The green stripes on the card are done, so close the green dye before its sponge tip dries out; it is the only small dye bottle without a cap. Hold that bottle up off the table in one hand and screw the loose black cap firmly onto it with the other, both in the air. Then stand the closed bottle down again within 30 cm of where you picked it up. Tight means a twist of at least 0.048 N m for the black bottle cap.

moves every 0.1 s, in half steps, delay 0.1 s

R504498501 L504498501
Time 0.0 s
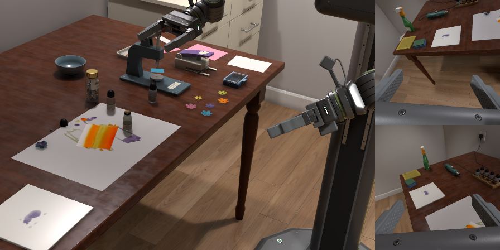C528 R489647631427529438437507577110e535598730 L556649521413550503526540588110e643651574

R497504501501504498500
R490516505502512494500
R481530509504524489500
R472542510505538483500
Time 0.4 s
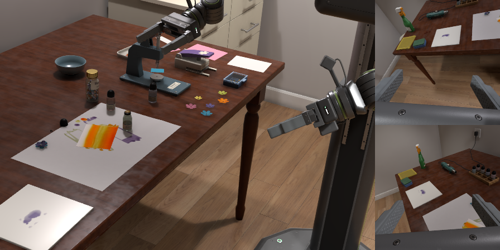C528 R487650632424532443442508581110e536601729 L556649521413550503526540588110e643651574

R469550511508544482500
R471550512508546482500
R474546515508548482500
R476544516507548483500
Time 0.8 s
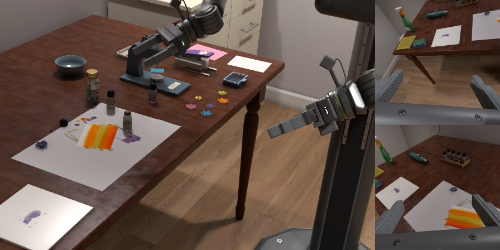C528 R479661634415546473474509596110e541622721 L556649521413550503526540588110e643651574

R476544516506548487500
R477544514506550489500
R475544513507550490500
R474544515507550492500
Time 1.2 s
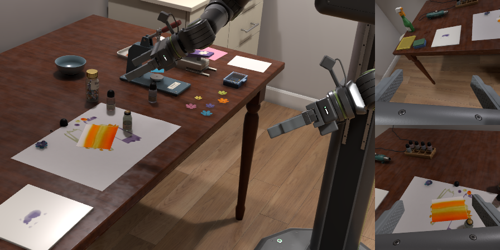C528 R473671637417555507512505599110e543640705 L556649521413550503526540588110e643651574

R479538512506542495500
R487530508505530497500
R494516506503516499500
R499504504500506500500
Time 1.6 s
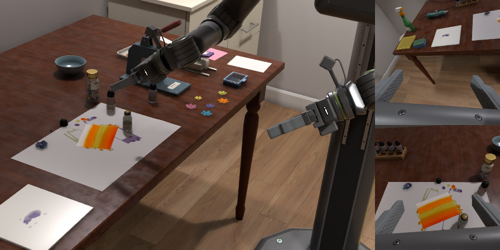C528 R469680639425557532539500592110e541648689 L556649521413550503526540588110e643651574

hold
hold
hold
hold
hold
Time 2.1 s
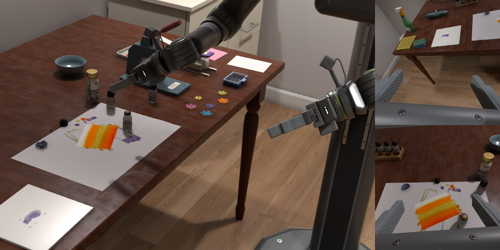C528 R468680639425557533540500591110e541648688 L556649521413550503526540588110e643651574

R504496501
hold
R504496501
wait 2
R502500501 L502500501
R502510501e499512497 L502510501e499510497
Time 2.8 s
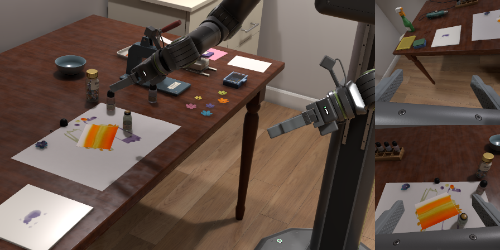C528 R469680639425557533540500591110e541648688 L556649521413550503526540588110e643651574

R504524501e499528497 L504526501e499526497
R504538501e501540496 L504540501e501538498
R502548501e504544495 L502548501e502542501
R502546501e504544495 L502546501e500540500
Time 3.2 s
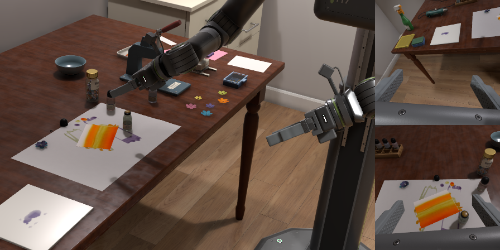C528 R469685639425557533540500591110e541654688 L556655521413550503526540588110e643656574

R502540501e501542496 L504540501e501540498
R502534501e499540497 L504536501e499538497
R502526501e494536500 L504528501e497536495
R502512501e492524499 Le496524492
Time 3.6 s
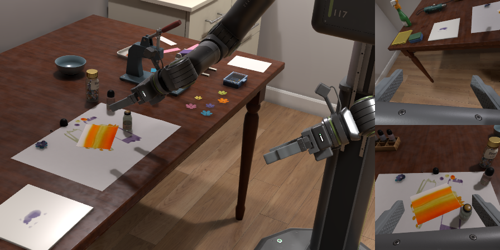C528 R469696639425557533540500591110e542663687 L556665521413550503526540588110e643666575

L502500501
hold
hold
hold
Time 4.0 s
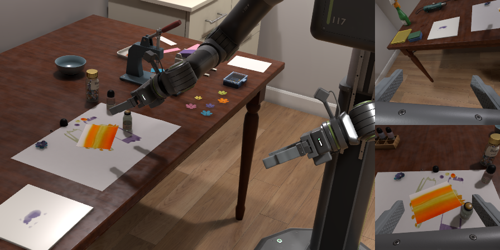C528 R469697639425557533540500591110e541666688 L556667521413550503526540588110e643669574

R494502505500500500460 L498498499504498493460
R485508508501500503460 L490498497511494485460
R469516513501500504460 L480496496519490474460
R454522519501500504500 L477496495524484464500
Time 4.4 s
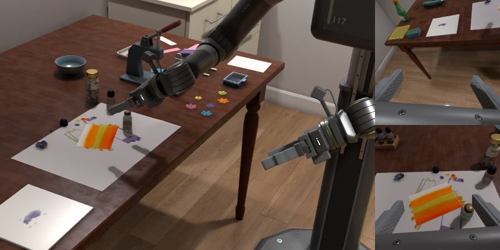C528 R467698640425557533540500591110e540665688 L554667521416555503526535590110e640667572

R444524524503500505460 L477496495526480458500
R442526526504500508460 L478494495525478455460
R441528527503500509471 L483494495523476455460
R441528527503498509500 L483494493520474456466
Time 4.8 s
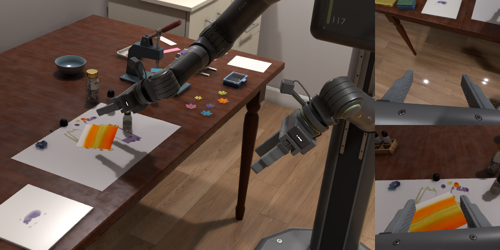C528 R455704645422553535541500591070e536663687 L548666519436577505520510598070e629656564

R441528527502498507500 L483494495518472455500
R442530526502500507500 L483492495516472457500
R447530523502500507500 L481490494513472458500
R456530520503500505500 L481490494510474461500
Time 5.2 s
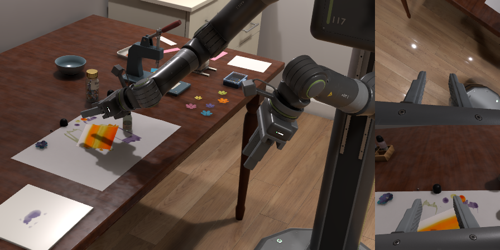C528 R441711651419547536541500591050e531662684 L544665518464593507499492600036e618640556

R473524512 L489490496505482472500
R489518507 L496492499502488486500
L502496501
R504498501 L506498502500500500500
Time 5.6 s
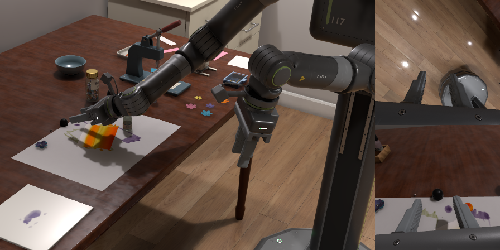C528 R433718654419545536541500591050e529662678 L540664517484598509482489598036e611622551

hold
hold
hold
hold
hold
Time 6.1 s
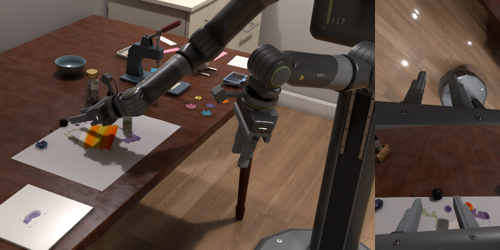C528 R433718654419545536541500591050e529662678 L540664517485598509481489598036e610622550

L509496505
hold
hold
hold
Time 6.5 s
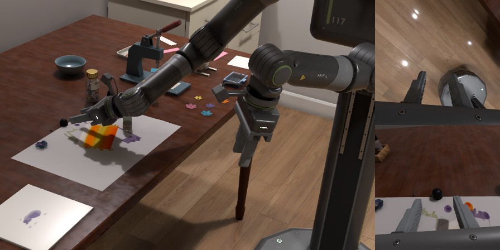C528 R433718654418545536541500591050e529662678 L541663517484598509482489598036e611623551

R490504505500500500488
R477512512
R465518516
R460520519
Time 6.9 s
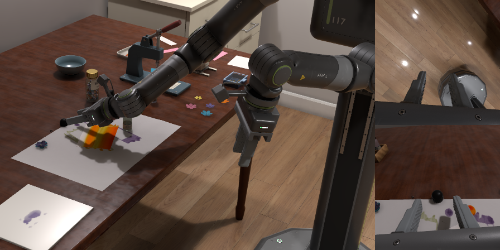C528 R430720656419545536541500591050e528662676 L541663517484598509482488598036e611623551

R465516516
R475512513
R485506508
R494502505
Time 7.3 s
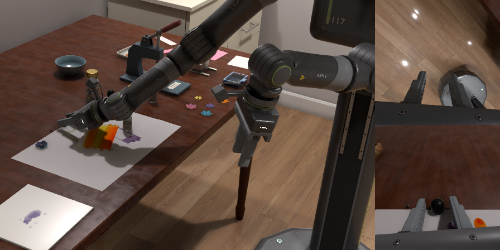C528 R422724659419545536541500591038e523660668 L540663517484598509482489598036e611623551

hold
hold
R502496501
hold
hold
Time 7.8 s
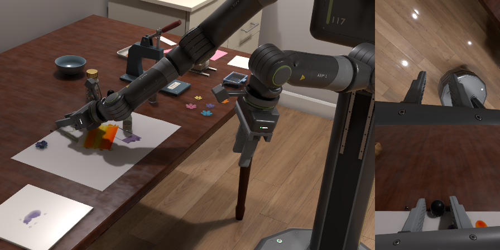C528 R421725659419545536540500591038e522660666 L541663517484598509482488598036e611623551

hold
hold
R506494502
hold
hold
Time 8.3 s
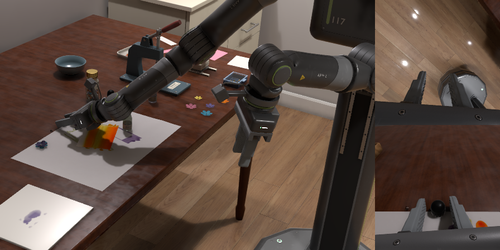C528 R421725659419545536541500591038e522660666 L540663517484598509482488598036e611623551

hold
R504496501500500500462
hold
hold
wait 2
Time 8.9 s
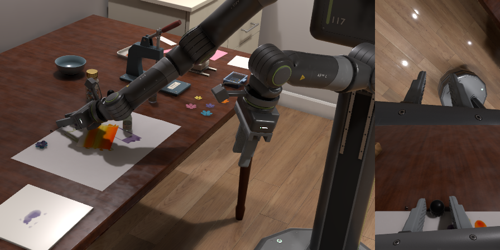C528 R421725659419545536541500591030e522660667 L540663517484598509482488598036e611623551

hold
R502492501
R504486501
R504474499499496504500
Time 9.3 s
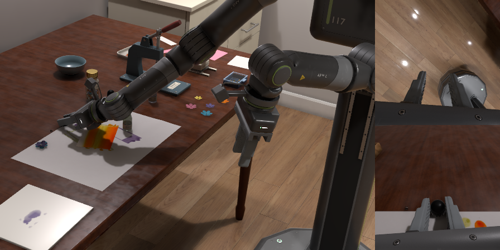C528 R421724659419545536541500591023e522660667 L540663517484598509482488598036e611623551

R506460494498488506500
R514454481497476510500
R527456462494462513500
R538462445494456513500
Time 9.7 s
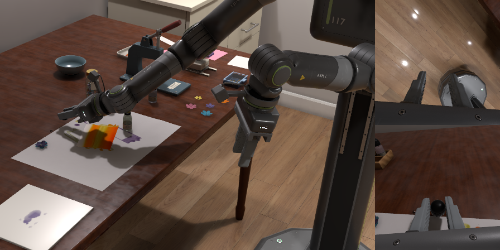C528 R422717657414543528531502595023e525659677 L540663517484598509482488598036e611623551

R548466434494454513500
R555468425492452512500
R560470423493450510500
R563470421493450508500
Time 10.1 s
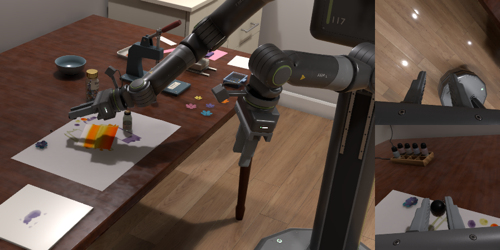C528 R432710643406535494497509600023e532659691 L541663517484598509482488598036e611622551

R565470420495450509500
R568470417497448510500
R571468415498448508500
R572468418502448507500
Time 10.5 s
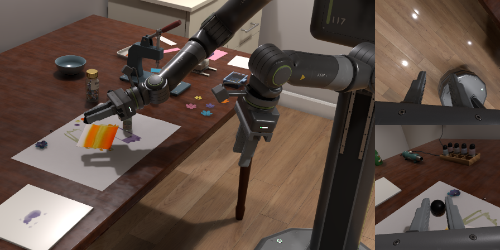C528 R446704625414528458459511591023e538658699 L541663517484598509482488598036e611622551

R572468418504446508500
R574470419506446508500
R577470417508448509500
R577470417510450509500
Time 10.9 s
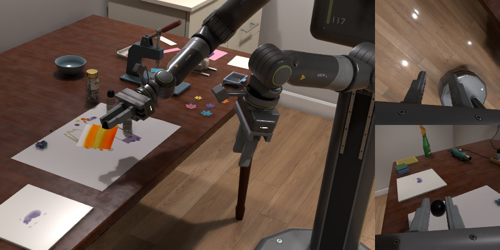C528 R462697607435525428427505568023e539657702 L541663517484598509482488598036e611622551

R578470418513450511500
R581470417515450511500
R584470415517452512500
R589468413517454514500
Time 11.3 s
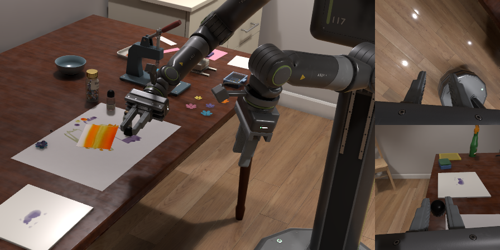C528 R479692589464529411407494536023e537658698 L540663517484598509482489598036e611622551

R589468411517456514500
R589468411515462511500
R587468412513468511500
R587468412512474510500
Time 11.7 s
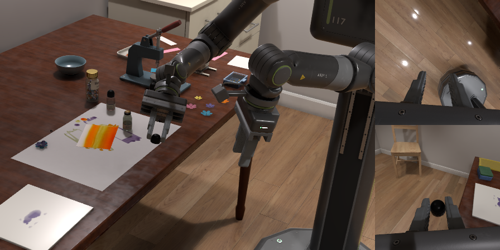C528 R498685570490538408402482504023e535663687 L540663517484598509482489598036e611622551

R584468413510480507500
R584466413510486503500
R584466413509490499500
R582466413510494495500
